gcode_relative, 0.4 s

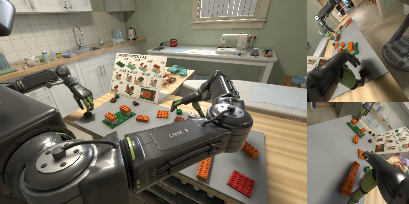R 570 -230 61, 0 0 -100, -2 100 0, 96, tips 14 -36 108, 21 129 108, 4 127 111, -14 121 110, -32 116 93. L 387 299 60, 1 -3 -100, -6 100 -3, 46, tips 15 -16 124, 24 -77 125, 6 -77 125, -10 -40 66, -21 -39 59. Base. Camera 0 -407 490, 72 47 -51, 52 -86 -6

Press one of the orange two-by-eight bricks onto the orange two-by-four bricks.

T1 G91 G1 X-0.1 Y-0.5 Z-13.0 A0.0 B0.0 C0.5 S96.0
T1 M100 (thumb) 0.7 4.1 3.5
T1 M100 (index) 0.1 -5.2 4.2
T1 M100 (middle) 0.1 -4.0 4.0
T1 M100 (ring) 1.1 1.5 0.9
T1 M100 (little) 2.8 -2.6 2.9
T2 G91 G1 X0.0 Y0.0 Z0.0 A0.0 B0.0 C0.0 S45.6
